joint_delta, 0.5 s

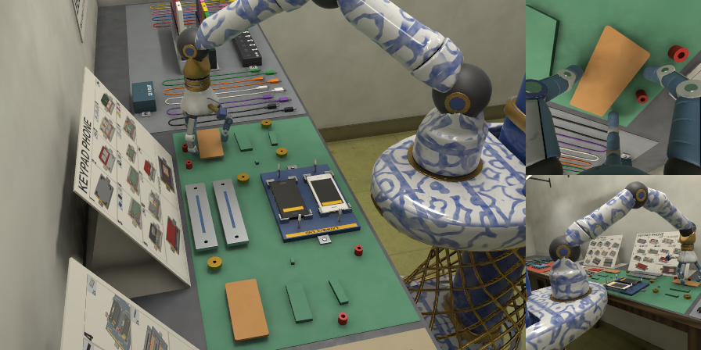R joints 38 52 15 73 -14 57 -17, 556 -280 25, -1 0 -100, 100 -6 -1, 85, tips 0 -51 147, 44 25 147, -44 25 147. Torso joints 504. Base. Camera 662 822 768, -18 -77 -62, -97 23 -1

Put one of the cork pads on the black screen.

R500501500501500498500479t500512500i490494500m510494500 B500500500
